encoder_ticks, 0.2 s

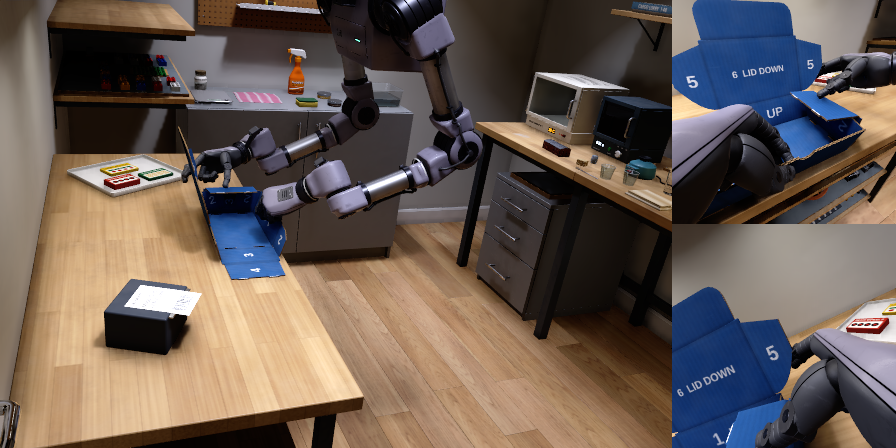R joints -23 0 90 -81 25 141, 396 -108 914, 38 82 -44, 92 -38 8, 90, tips 15 -4 124, 25 101 126, 5 103 125, -11 40 66, -27 38 60. L joints -36 -2 106 -127 41 148, 256 43 874, -2 -55 -83, -99 15 -8, 0, tips 15 -41 122, 21 -54 123, 5 -54 122, -12 -42 56, -28 -39 51. Torso joints 661. Base. Camera 652 1407 1485, -36 -84 -40, -93 34 11
1781,2048,3066,1129,2335,3654,90,15,-4,124,25,101,126,5,103,125,-11,40,66,-27,38,60,1638,2030,3253,604,2516,3730,0,15,-41,122,21,-54,123,5,-54,122,-12,-42,56,-28,-39,51,661,0,0,2048

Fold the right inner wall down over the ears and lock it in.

1770,2040,3073,1131,2337,3639,91,12,-4,124,26,103,126,5,103,125,-11,40,66,-27,38,60,1658,2036,3241,587,2533,3755,0,19,-63,112,20,-45,119,5,-46,118,-11,-41,57,-27,-39,52,660,0,0,2048
